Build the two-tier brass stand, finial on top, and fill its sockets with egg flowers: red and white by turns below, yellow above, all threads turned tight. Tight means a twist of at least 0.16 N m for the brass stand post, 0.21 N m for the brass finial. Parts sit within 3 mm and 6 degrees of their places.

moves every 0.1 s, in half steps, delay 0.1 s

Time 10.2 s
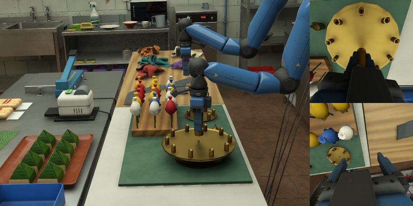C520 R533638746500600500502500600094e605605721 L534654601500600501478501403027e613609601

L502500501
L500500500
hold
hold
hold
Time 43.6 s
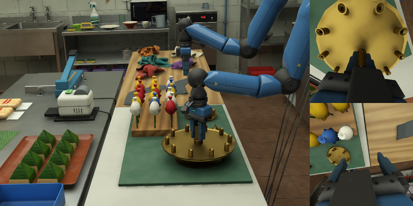C520 R533638746500600500502500600094e605605721 L534662600500600500563500422027e614609601

hold
hold
L500500500500516500500
L500500500500530500500
L500500500500522500500
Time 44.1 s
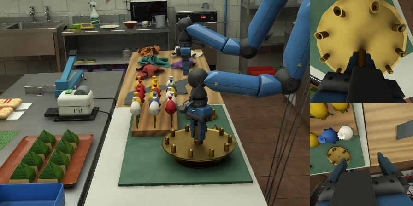C520 R533638746500600500502500600094e605605721 L534662600500600500558500419027e614609601

hold
hold
L500500500500516500500
L500500500500530500500
L500500500500522500500
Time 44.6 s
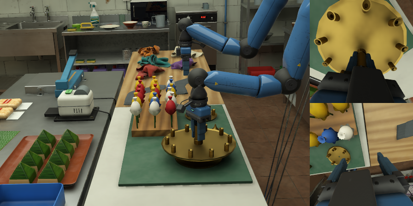C520 R533638746500600500502500600094e605605721 L534662600500600500546500411026e614609601

hold
hold
L502500501500518500500
L502500501500530500500
L500500500500522500500
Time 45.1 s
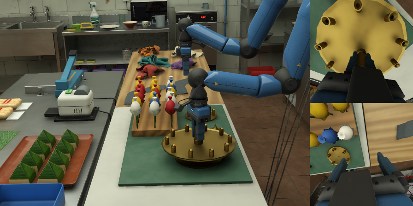C520 R533638746500600500502500600094e605605721 L534662600500600500533500406027e614609601

hold
hold
L500500500500502500511
hold
hold
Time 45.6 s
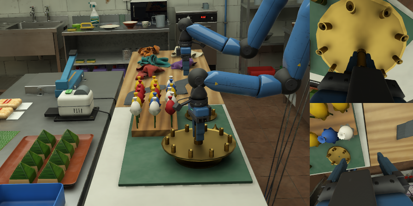C520 R533638746500600500502500600094e605605721 L534662600500600500524500403027e614609601

hold
hold
hold
L500498500500452500500
L500500500500404500500
L500500500500386500500
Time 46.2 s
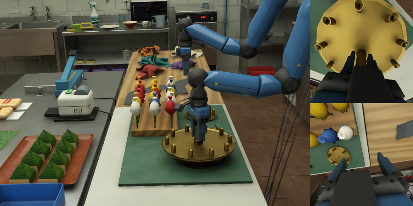C520 R533638746500600500502500600094e605605721 L534662600500600500547500412038e614609601

L500500500500386500500
L500498500500386500500
L500498500500386500500
L502500501500386500500
L502500501500386500500
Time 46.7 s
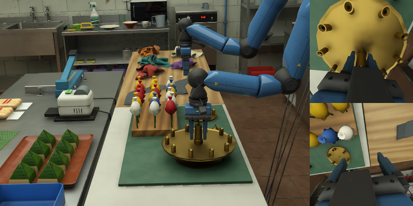C520 R533638746500600500502500600094e605605721 L534662600500600500600500501038e614609601

L501500498500386500500
L501500498500386500500
L500500500500386500500
L500498500500386500500
L500498500500386500500
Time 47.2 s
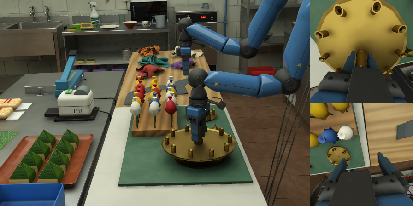C520 R533638746500600500502500600094e605605721 L534662600500600500545500589038e614610601

L500500500500386500500
L500500500500386500500
L500500500500386500500
L500500500500386500500
L502500501500388500500
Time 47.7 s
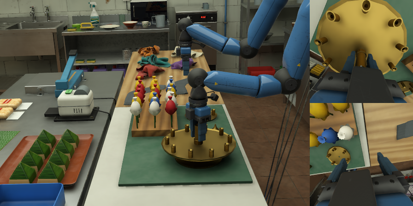C520 R533638746500600500502500600094e605605721 L534662600500600500442500582038e614609601

L502498501500386500500
L500498500500386500500
L500500500499386502500
L500500500499386502500
L500500500500386500500
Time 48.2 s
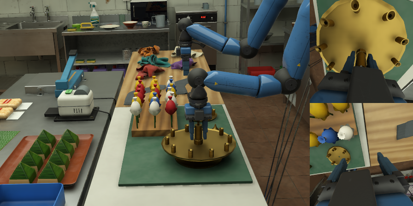C520 R533638746500600500502500600094e605605721 L534662600500600500401500487038e614609601

L500498500500386500500
L501500498500386500500
L500500500500394500462
L500500500500434500500
L502500501500478500500
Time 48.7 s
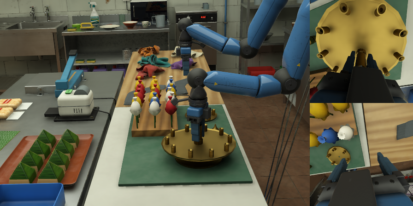C520 R533638746500600500502500600094e605605721 L534662600500600500459500409038e613609601

hold
hold
L500498500
L500498500500508500500
L500498500500548500500
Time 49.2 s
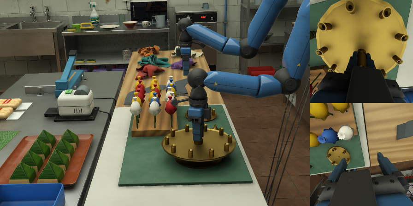C520 R533638746500600500502500600094e605605721 L534662600500600500462500408027e613609601

L500498500500590500500
L500498500500610500500
L501500498500612500500
L500500500502612501500
L500500500502612501500
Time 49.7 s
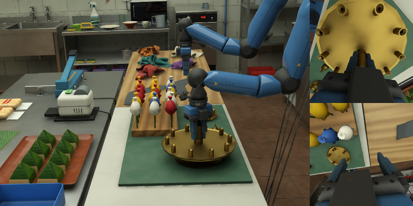C520 R533638746500600500502500600094e605605721 L534662600500600500405500469027e614609601

L500500500500614500500
L501500498498614499500
L501500498500614500500
L500500500500612500500
L500500500501612498500
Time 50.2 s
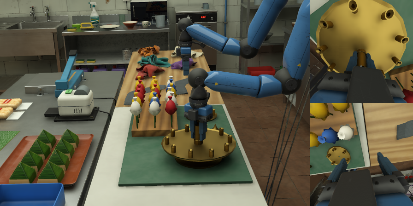C520 R533638746500600500502500600094e605605721 L534662600500600500434500575027e614609601

L500500500500614500500
L500500500498614499500
L500500500500614500500
L502500501500612500500
L500500500500612500500
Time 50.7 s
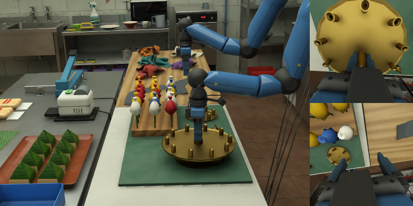C520 R533638746500600500502500600094e605605721 L534662600500600500534500594026e614609601

L500500500500614500500
L500500500500614500500
L501500498500612500500
L501500498500612500500
L500500500500612500500
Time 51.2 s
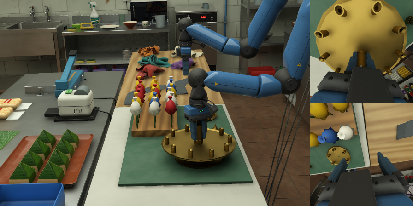C520 R533638746500600500502500600094e605605721 L534662600500600500596500527027e614609601

L500500500500614500500
L500500500500614500500
L500500500500608500500
L500500500500582500500
L500500500500550500500
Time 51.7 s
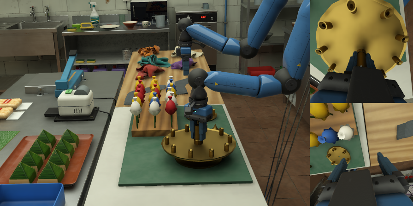C520 R533638746500600500502500600094e605605721 L534662600500600500573500432026e614609601

L500500500500526500500
hold
hold
L500500500500516500500
L500500500500528500500
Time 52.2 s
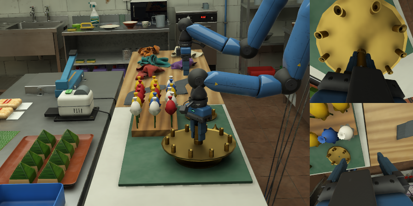C520 R533638746500600500502500600094e605605721 L534662600500600500561500420027e614609601

L500500500500522500500
hold
hold
L502500501500516500500
L502500501500530500500
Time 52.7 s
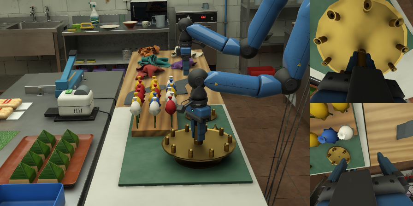C520 R533638746500600500502500600094e605605721 L534662600500600500549500413027e614609601

L500500500500522500500
hold
hold
L500500500500516500500
L500500500500530500500
